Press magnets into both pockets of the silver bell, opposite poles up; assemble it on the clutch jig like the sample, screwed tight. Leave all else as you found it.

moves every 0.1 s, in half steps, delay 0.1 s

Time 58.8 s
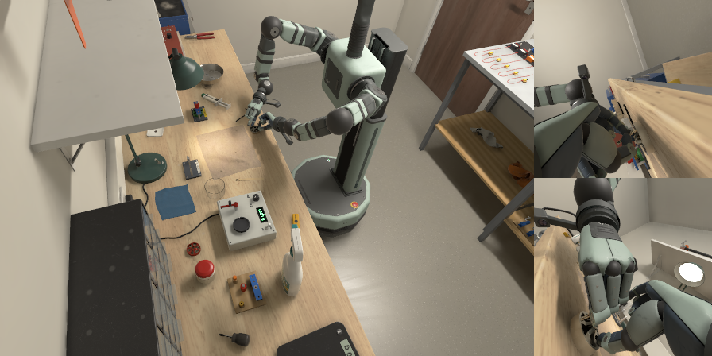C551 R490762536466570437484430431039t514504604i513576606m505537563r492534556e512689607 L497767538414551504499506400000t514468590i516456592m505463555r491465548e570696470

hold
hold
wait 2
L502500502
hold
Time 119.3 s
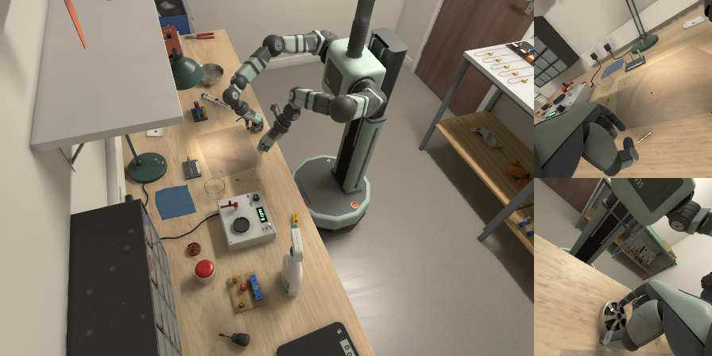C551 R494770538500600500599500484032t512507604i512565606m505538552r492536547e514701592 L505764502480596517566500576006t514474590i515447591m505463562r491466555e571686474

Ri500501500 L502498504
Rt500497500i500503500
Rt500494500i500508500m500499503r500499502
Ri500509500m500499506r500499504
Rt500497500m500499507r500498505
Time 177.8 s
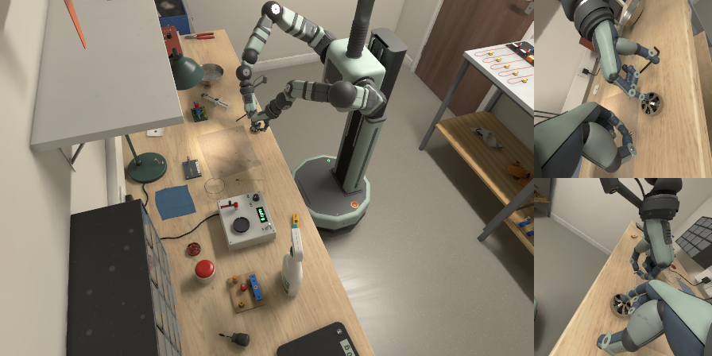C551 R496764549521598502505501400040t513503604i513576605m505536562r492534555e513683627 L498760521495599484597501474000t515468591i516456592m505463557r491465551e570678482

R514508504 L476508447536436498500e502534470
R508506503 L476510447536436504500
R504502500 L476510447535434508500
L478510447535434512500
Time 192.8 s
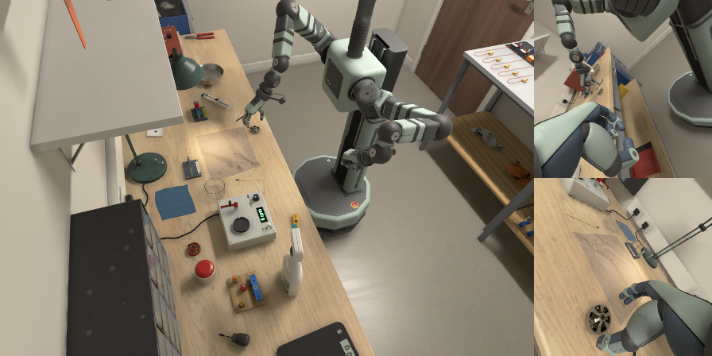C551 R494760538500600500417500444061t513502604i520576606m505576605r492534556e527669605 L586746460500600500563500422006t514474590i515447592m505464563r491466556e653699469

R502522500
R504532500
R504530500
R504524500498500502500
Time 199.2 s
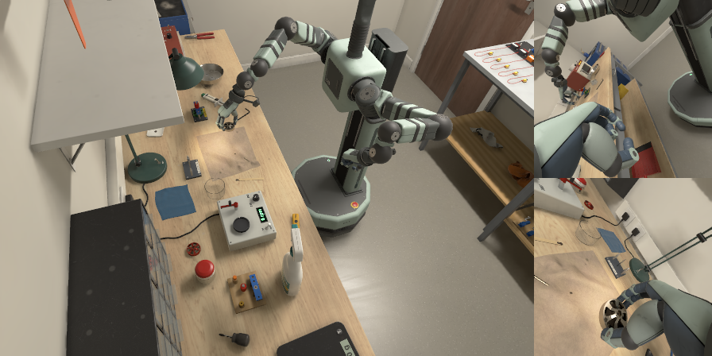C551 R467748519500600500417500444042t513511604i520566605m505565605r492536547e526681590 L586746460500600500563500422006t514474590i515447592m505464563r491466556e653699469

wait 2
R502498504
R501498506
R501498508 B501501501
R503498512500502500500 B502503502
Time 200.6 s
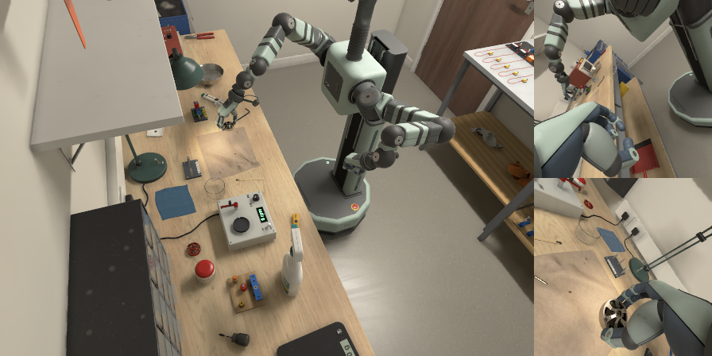C551 R467748519500600500417500444042t513511604i520566605m505565605r492536547e523676590 L588745455500600500564500423006t514474590i515447592m505464563r491466556e655699465

R499498540 B506510507
R501498544500504500500 B507511508
R500496546 B507512508
R500498546502504500500 B508512509
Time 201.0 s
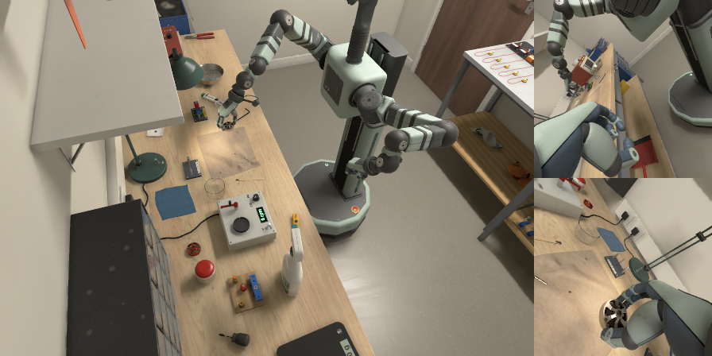C551 R467748519500600500417500445042t513511604i520566605m505565605r492536547e521673589 L589746449500600500566500425006t514474590i515447592m505464563r491466556e656699460

R500498548e491492537 B508512509
R500498550500504500500e491492541 B508513510
R499498554 B508513510
R501498555500504500500 B509513510
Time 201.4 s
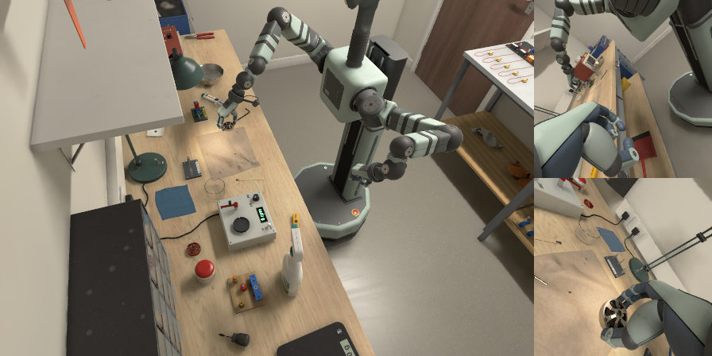C551 R467748519500600500417500444042t513511604i520566605m505565605r492536547e518670589 L592746442500600500568500427006t514474590i515447592m505464563r491466556e658699455

R501498555500504500500 B509514510
R499498554500504500500 B509514510
R500498552500504500500 B509514510
R501498555500504500500 B509514510
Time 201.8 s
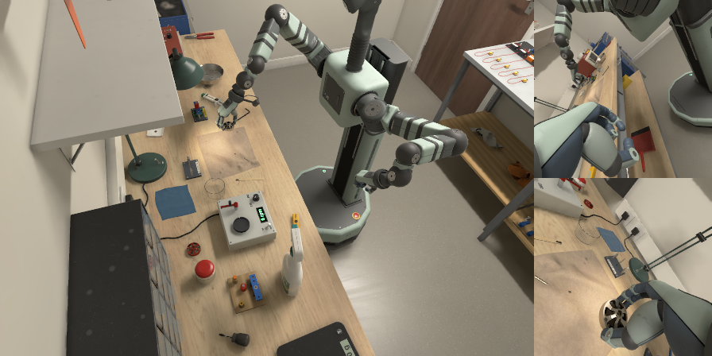C551 R467748519500600500417500444042t513511604i520566605m505565605r492536547e516668589 L594746435500600500570500429006t514474590i515447592m505464563r491466556e660699450

R499498556500504500500 B509515510
R499498556500504500500 B509514510
R501498555500504500500 B509514510
R500498552500504500500 B509514510
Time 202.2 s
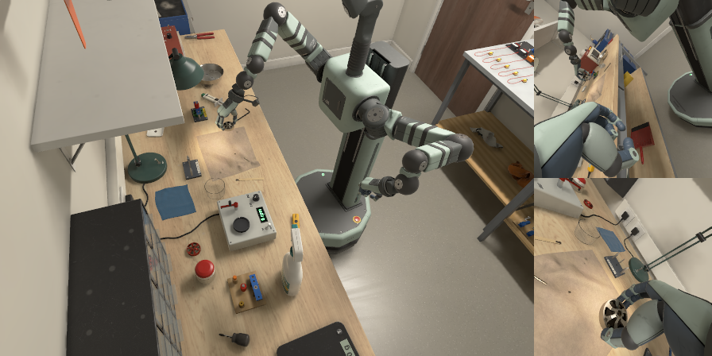C551 R467748519500600500417500444042t513511604i520566605m505565605r492536547e514666588 L597746427500600500573500431006t514474590i515447592m505464563r491466556e662699444

R500498552500504500500 B509513510
R500498550500504500500 B508513510
R500498550502504500500 B508513509
R500498548500504500500 B508512509
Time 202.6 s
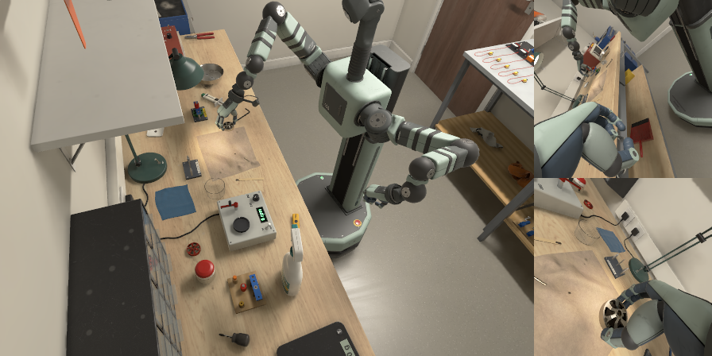C551 R467748519500600500417500444042t513511604i520566605m505565605r492536547e514665588 L600746420500600500575500434006t514474590i515447592m505464563r491466556e665699439

R500498546500504500500 B507511508
R499498544500504500500 B507511508
R501498542 B507511508
R501500538500502500500 B506510507
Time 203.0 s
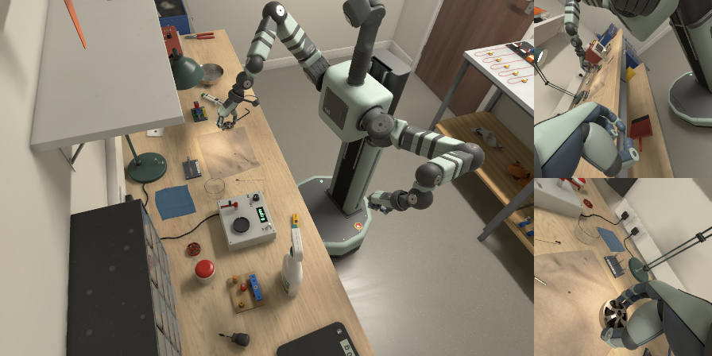C551 R467748519500600500417500445042t513511604i520566605m505565605r492536547e513665587 L603746414500600500576500435006t514474590i515447592m505464563r491466556e667699434

R500498534 B505509506
R500498532500502500500 B505508506
R500498530500504500500 B505507506
R499500526 B505506505
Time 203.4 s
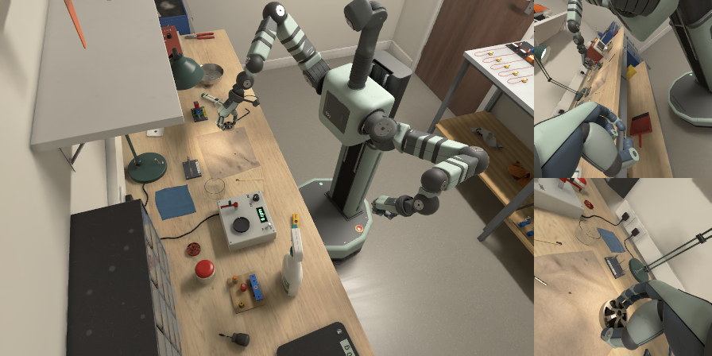C551 R468748518500600500417500444042t513511604i520566605m505565605r492536547e514665587 L606746409500600500578500437006t514474590i515447592m505464563r491466556e669699431

R499498524 B504505504
R500498520e500508518 B503505503
R502498516500502500500 B502504502
R503498512 B501503502
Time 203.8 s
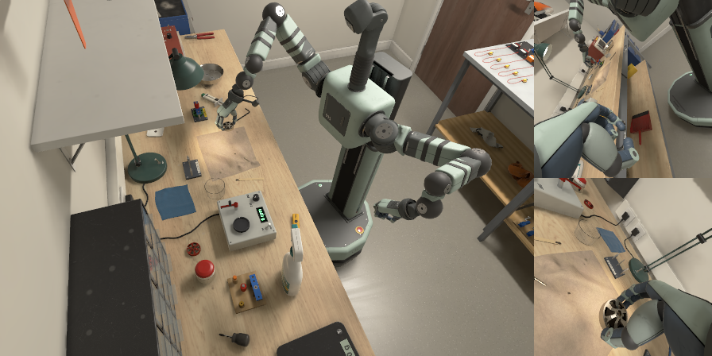C551 R467748518500600500417501444042t513511604i520566605m505565605r492536547e513666588 L607746406500600500578500438006t514474590i515447592m505464563r491466556e670699429

R501498508 B501501502
R499500506
hold
hold
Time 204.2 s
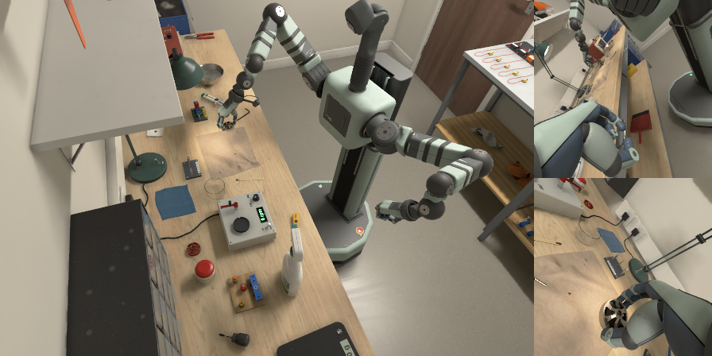C551 R468748518500600500417501444042t513511604i520566605m505565605r492536547e513667588 L608746405500600500579500438006t514474590i515447592m505464563r491466556e671699428

hold
hold
R475500471500506500500
R447500441500512500500
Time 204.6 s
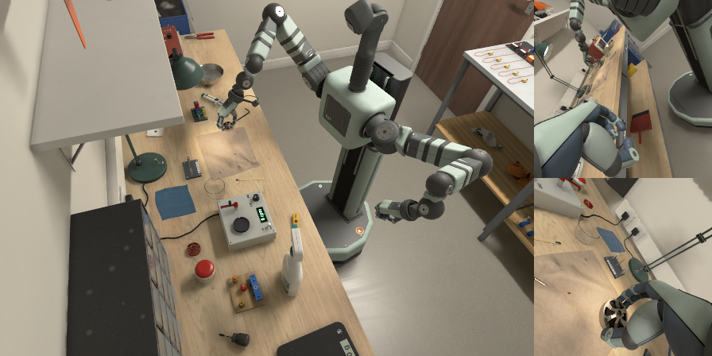C551 R467748518500600500417501444042t513511604i520566605m505565605r492536547e513667588 L608746405500600500579500438006t514474590i515447592m505464563r491466556e671699428

R436500428500514500500
R438500428498516500500
R440500430498516502500
R442498433498514502500
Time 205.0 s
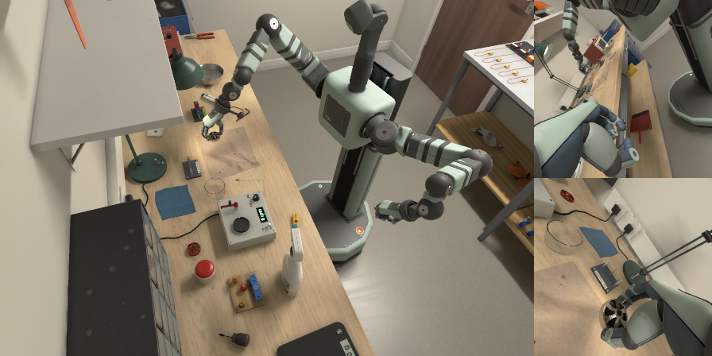C551 R452748502501600500411501455042t513511604i520566605m505565605r492536547e508667568 L607746405500600500579500438006t514474590i515447592m505464563r491466556e671699428

R441500434500514502500
R440502432500514502500
R441504436498514502500
R448508445498512502500
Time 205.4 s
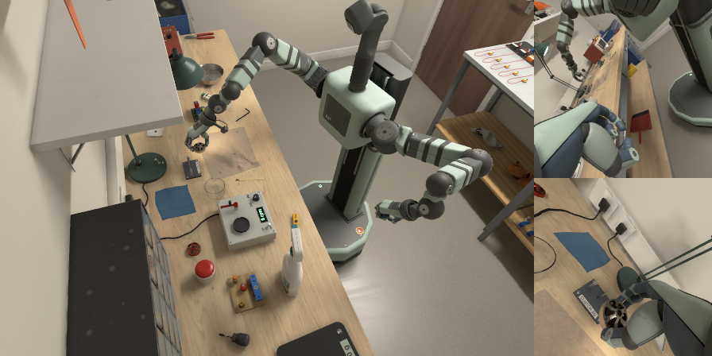C551 R439749486500600500407500464042t513511604i520566605m505565605r492536547e504674548 L608746405500600500579500438006t514474590i515447592m505464563r491466556e671699428

R461516459
R473522473500504500500
R487514488
R496504498498500502500
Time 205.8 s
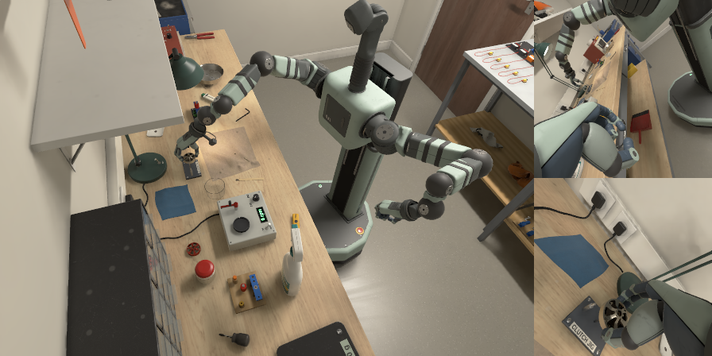C551 R431753478501600501405501469042t513511604i520566605m505565605r492536547e503685534 L608746405500600500579500438006t514474590i515447592m505464563r491466556e671699429

hold
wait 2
R502498504
hold
R502500504
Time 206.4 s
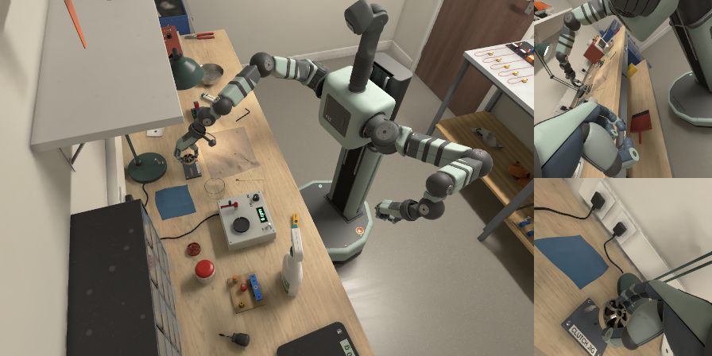C551 R431753478500600500405500469042t513511604i520566605m505565605r492536547e503686534 L608746405500600500579500438006t514474590i515447592m505464563r491466556e671699428

R497508508
R495514511
R495510509
hold
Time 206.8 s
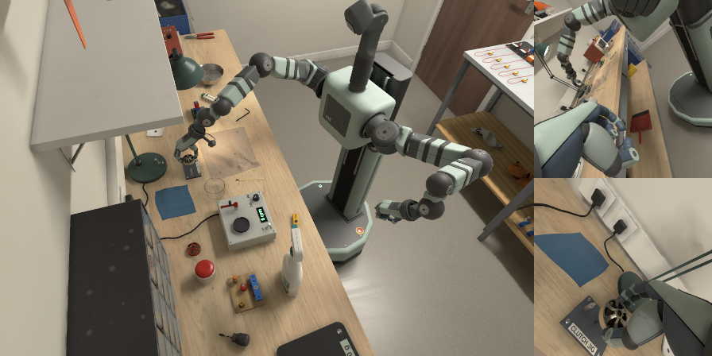C551 R430755479500600500405500469042t513511604i520566605m505565605r492536547e502686534 L608746405500600500579500438006t514474590i515447592m505464563r491466556e671699428

R502498504
hold
hold
hold
hold
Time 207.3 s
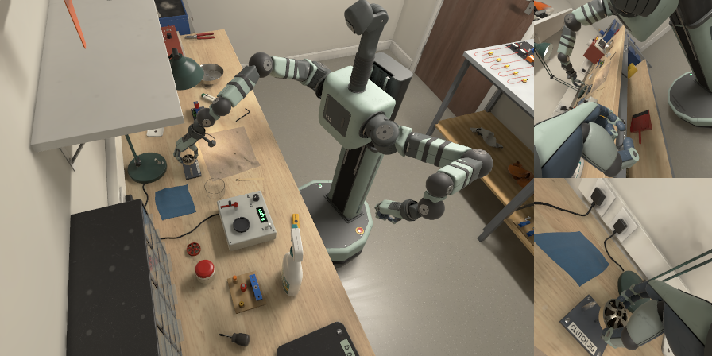C551 R430755479500600500405500469042t513511604i520566605m505565605r492536547e502686534 L608746405500600500579500438006t514474590i515447592m505464563r491466556e671699428

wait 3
R502500504
R502502504
R502504502
R502504502
R502504502
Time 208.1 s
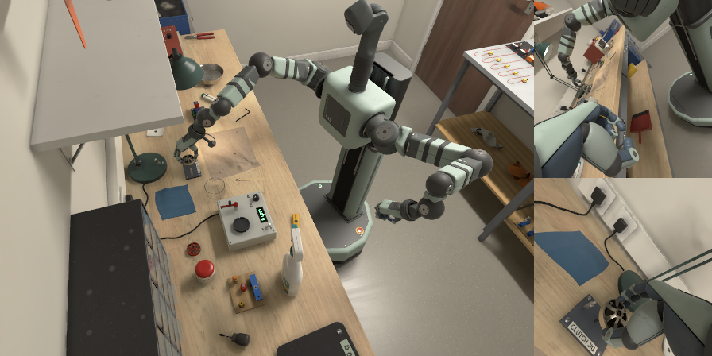C551 R430756479500600500405500469042t513511604i520566605m505565605r492536547e502687535 L608746405500600500579500438006t514474590i515447592m505464563r491466556e671699428

hold
R502502504
R502502504
R502504502
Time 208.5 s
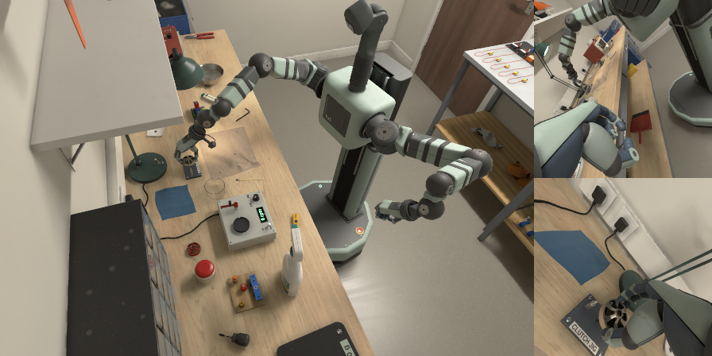C551 R430757479500600500405500469042t513511604i520566605m505565605r492536547e501687534 L608746405500600500579500438006t514474590i515447592m505464563r491466556e671699428

R502508502
R502510502
R502510504
R502510504
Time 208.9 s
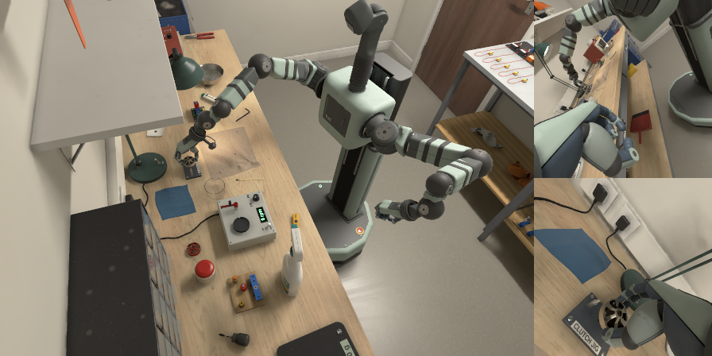C551 R430759479500600500405500469042t513511604i520566605m505565605r492536547e501688534 L608746405500600500579500438006t514474590i515447592m505464563r491466556e671699428

R502510502
R502510502
R502510502
R502510502
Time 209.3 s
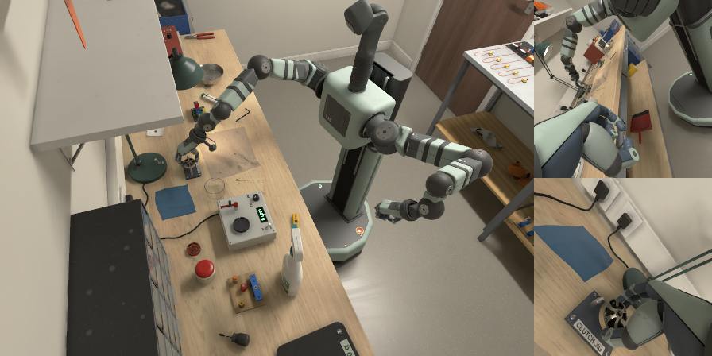C551 R430761479500600500405500469042t513511604i520566605m505565605r492536547e500689534 L608746405500600500579500438006t514474590i515447592m505464563r491466556e671699428

R502510502
R502510502
R502510504
R502510504
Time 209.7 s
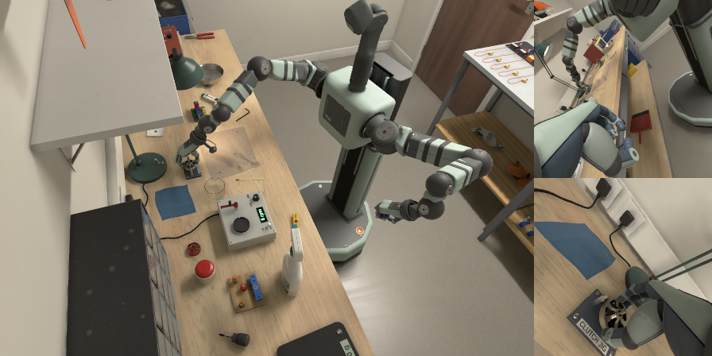C551 R430764479500600500405500469042t513511604i520566605m505565605r492536547e500690534 L608746405500600500579500438006t514474590i515447592m505464563r491466556e671699428

R502510502
R502510502
R502508502
R502508502
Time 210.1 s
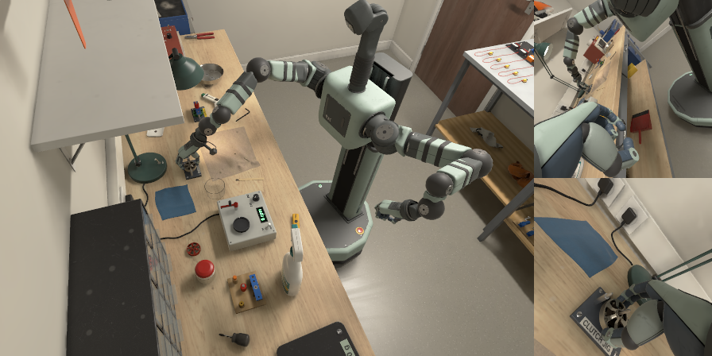C551 R430766479500600500405500469042t513512604i520566605m505565605r492536547e500692534 L608746405500600500579500438006t514474590i515447592m505464563r491466556e671699428

R502506502
R502504502
R502504502500500500500
R502504504
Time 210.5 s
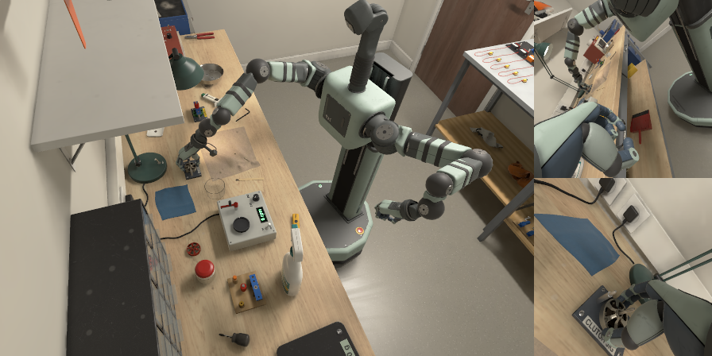C551 R430768479500600500405500469042t513512604i520566605m505565605r492536547e499692534 L608746405500600500579500438006t514474590i515447592m505464563r491466556e671699428

R502504504
R502504502
R502498502
hold
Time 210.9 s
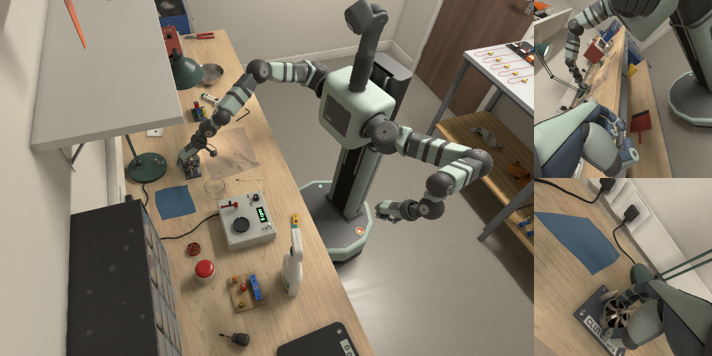C551 R430769479500600500405500469042t513512604i520566605m505565605r492536547e499693533 L608746405500600500579500438006t514474590i515447592m505464563r491466556e671699428

hold
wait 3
Ri500492499
Rt501509499i500496500m500495499
Rt500499500i499500500m500500501
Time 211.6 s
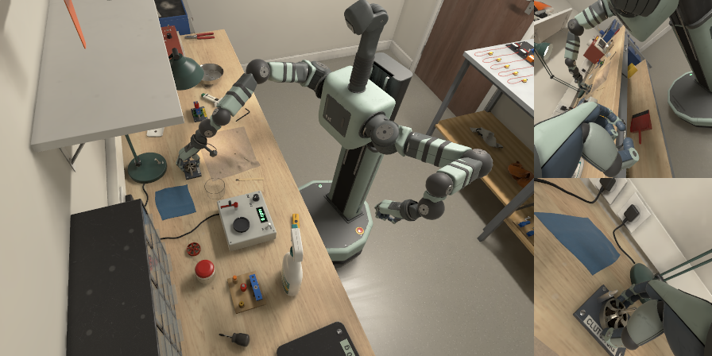C551 R430769479500600500405500469042t513512604i520566605m505565605r492536547e499693533 L608746405500600500579500438006t514474590i515447592m505464563r491466556e671699428

Ri500501500m500501500
Rt500499500i500501500
Rm500501499
Rt500499500i500501500m500501500
Rt500495500i500505500m500506500r500500501
Rt500493500i500506500m500507500r500499504
Rt500495500
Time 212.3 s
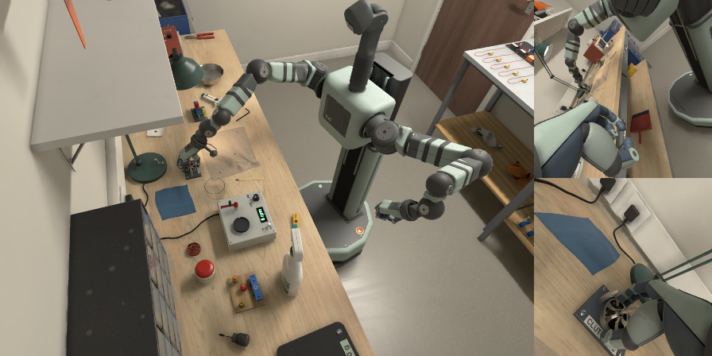C551 R430769479500600500405500469048t513509604i520570605m505569606r492536547e499693533 L608746405500600500579500438006t514474590i515447592m505464563r491466556e671699428

Rt500498500m500502500r500499505
Rr500499505
hold
hold
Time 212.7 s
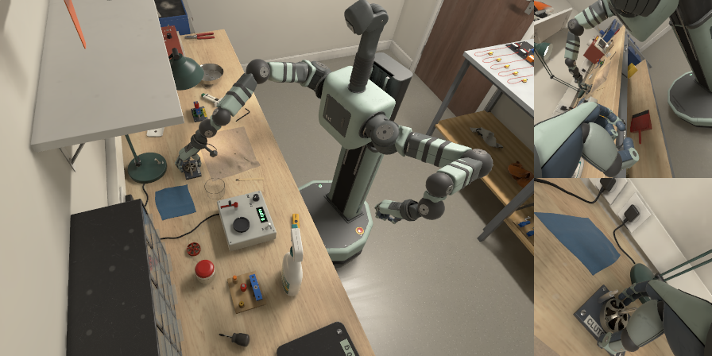C551 R430769479500600500405500469058t513504604i520574605m505574606r492534553e499693533 L608746405500600500579500438006t514474590i515447592m505464563r491466556e671699428

R500464504r500500501
R502430504500498500500
R513422508500486500500
R525434511500474498500t500502500i500499500m500498500
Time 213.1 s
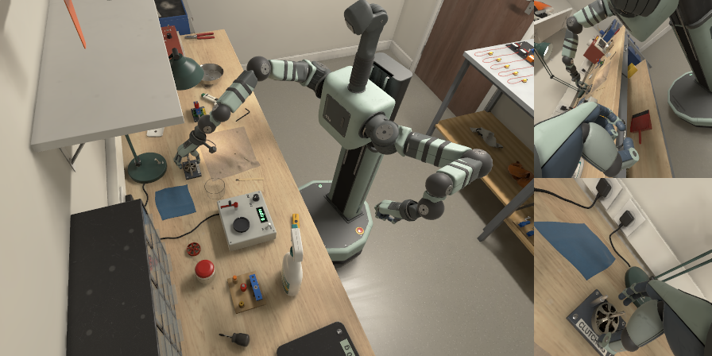C551 R430761479500600500405500468058t513504604i520574605m505574606r492534555e501689534 L608746405500600500579500438006t514474590i515447592m505464563r491466556e671699428

R534444516500460498500t500506500i500495500m500495500
R544454519500448500500t500509500i500492500m500492500
R550458520500442500500t500511500i500490500m500490500
R552458520500440500500t500511500i500489500
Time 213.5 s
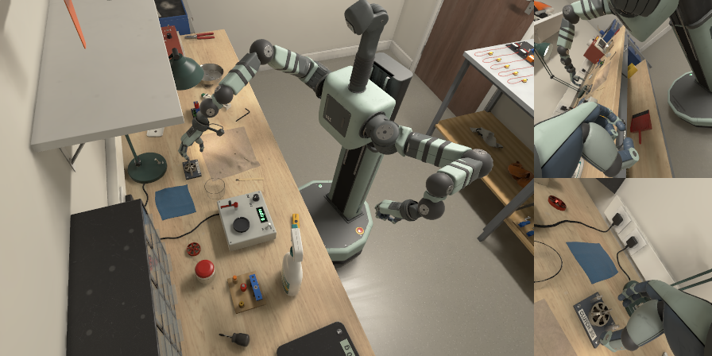C551 R437749481500600500418500443049t513509604i520570605m505570606r492534555e503678546 L608746405500600500579500438006t514474590i515447592m505464563r491466556e671699428

R552458520500438500500t500503500i500495500m500494500
R548460518500444498500t500503500i500495500m500495500
R529476512500466498500t500500499i500498500m500498500
R509492505t500507499i499495499m500496499r500500499
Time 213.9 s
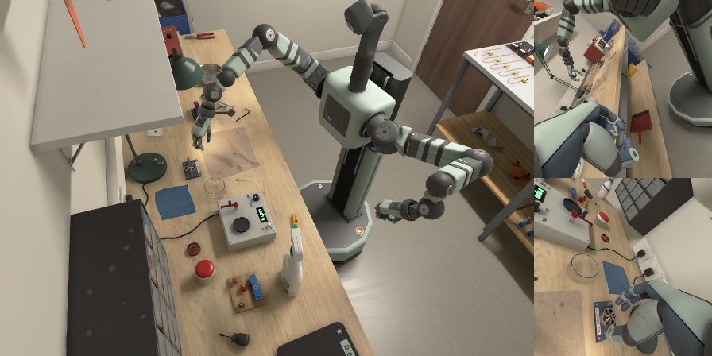C551 R449740485500600501451500413032t513516605i520561606m505561606r492534555e505671558 L608746405500600500579500438006t514474590i515447592m505464563r491466556e671699428

Rt500502500i500499500m500499500r500500501
Rt500503500i500498500m500497499r500500501
Rt500499500i500502500m500501500r500500501
Rt500499500i500501500 B504505505
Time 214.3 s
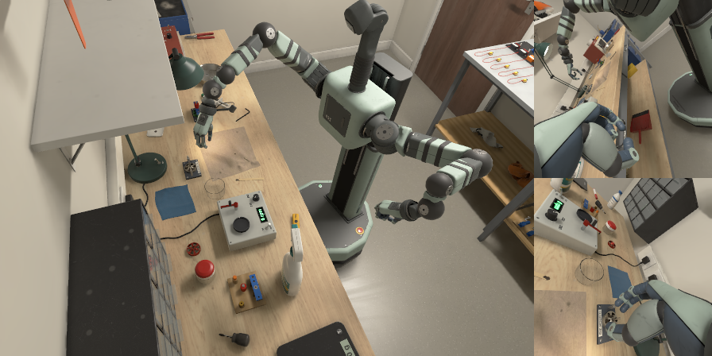C551 R450739485500600501456501410025t513520604i520558605m505558605r492534556e505671559 L608746405500600500579500438006t514474590i515447592m505464563r491466556e671699428

B511515512
B518526521
B524535529
B530542535
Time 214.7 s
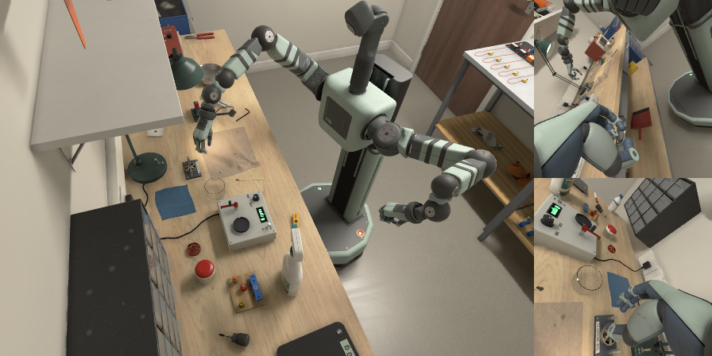C551 R451739474500600500459500409027t513519604i520559605m505559605r492534556e503671548 L611745399500600499581500441006t514474590i515447592m505464563r491466556e674699423

B534547539
B535551542
R502496504 B535552543
B534550542
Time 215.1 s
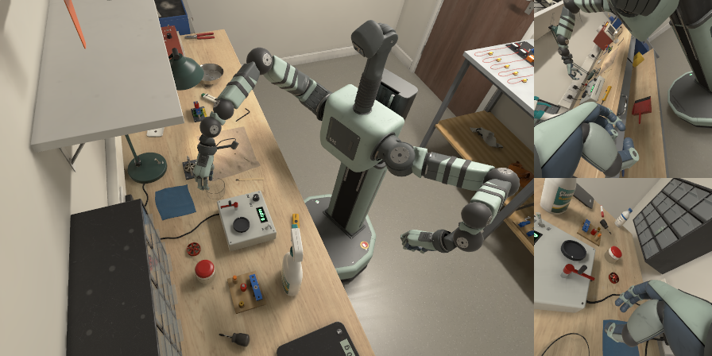C551 R458740430500600501470501405027t513519604i520559605m505559605r492534556e501671512 L626746375500600500587500451006t514474590i515447592m505464563r491466556e685699408

B532546539
B528540534
B523533527
B517524520
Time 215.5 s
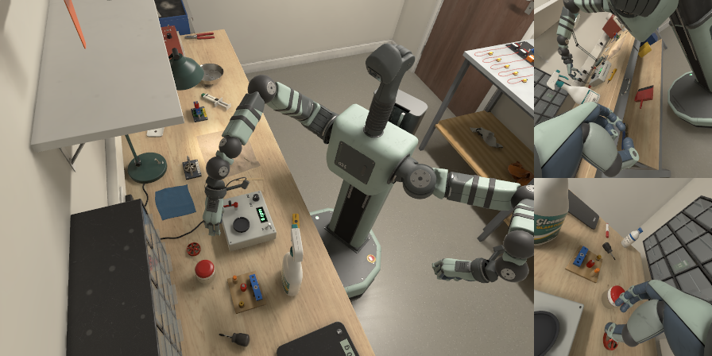C551 R471739388500600501481501402027t513519604i520559605m505559605r492534556e504671475 L644746353500600500592501462006t514474590i515447592m505464563r491466556e699699394

B510513511
hold
hold
hold
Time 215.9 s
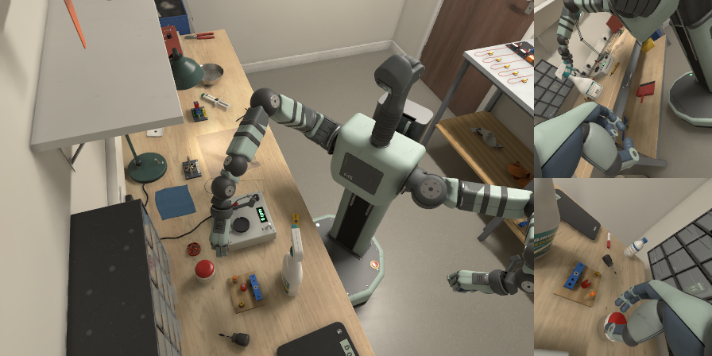C551 R476739375500600501485501401027t513519604i520559605m505559605r492534556e505671463 L651746347500600500594501466006t514474590i515447592m505464563r491466556e704699389

hold
hold
hold
hold
